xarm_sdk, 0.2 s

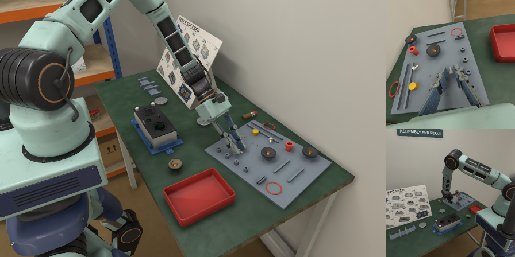R 514 16 32, 25 -66 -71, -94 -35 -1, 22. Base. Camera 119 -537 635, 31 72 -62, 91 -42 -3
arm.set_servo_cartesian([514.2, 16.1, 31.5, -179.5, -45.1, -70.0])
arm.set_gripper_position(135)
base.move(0.0, 0.0, 0.0)

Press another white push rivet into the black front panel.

arm.set_servo_cartesian([514.2, 16.0, 29.6, -179.6, -45.0, -69.9])
base.move(-0.1, 0.0, 0.0)
